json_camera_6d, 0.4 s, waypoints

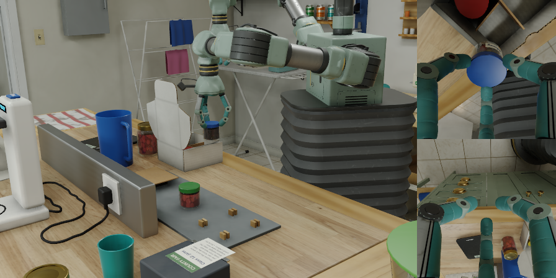R 49 -308 1904, 3 96 28, 6 27 -96, 28, tips 0 -22 146, 19 11 146, -19 11 146. L 7 -54 1508, 4 96 27, -35 -24 90, 48, tips 0 32 146, 27 -15 146, -28 -16 146. Base. Camera 508, -3 -96 -28
{"right": {"position": [0.049, -0.308, 1.904], "rotation": [0.997, -0.048, 0.052, 0.064, 0.273, -0.960], "gripper": 0.028, "thumb": [0.000, -0.022, 0.146], "index": [0.019, 0.011, 0.146], "middle": [-0.019, 0.011, 0.146]}, "left": {"position": [0.007, -0.054, 1.508], "rotation": [-0.935, 0.127, -0.330, -0.352, -0.241, 0.904], "gripper": 0.048, "thumb": [0.000, 0.032, 0.146], "index": [0.027, -0.015, 0.146], "middle": [-0.028, -0.016, 0.146]}, "base": [0.000, 0.000, 0.000]}

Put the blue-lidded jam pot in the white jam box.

{"right": {"position": [0.049, -0.309, 1.904], "rotation": [0.997, -0.048, 0.052, 0.063, 0.272, -0.960], "gripper": 0.028, "thumb": [0.000, -0.022, 0.146], "index": [0.019, 0.011, 0.146], "middle": [-0.019, 0.011, 0.146]}, "left": {"position": [-0.021, -0.047, 1.544], "rotation": [-0.936, 0.123, -0.330, -0.351, -0.246, 0.903], "gripper": 0.033, "thumb": [0.000, 0.022, 0.143], "index": [0.015, -0.008, 0.142], "middle": [-0.015, -0.008, 0.141]}, "base": [0.000, 0.000, 0.000]}
